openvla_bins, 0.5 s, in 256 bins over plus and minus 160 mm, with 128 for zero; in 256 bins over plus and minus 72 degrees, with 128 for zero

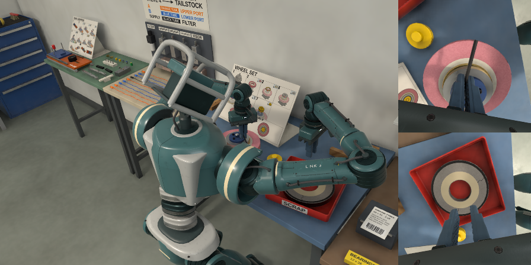R 404 69 1196, 12 80 58, -71 48 -52, 20. L 189 13 1421, 10 81 58, -98 18 -8, 4. Base. Camera 1007, -13 -81 -57

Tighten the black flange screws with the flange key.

128 128 128 128 128 128 46 124 129 128 129 136 133 0 128 128 128
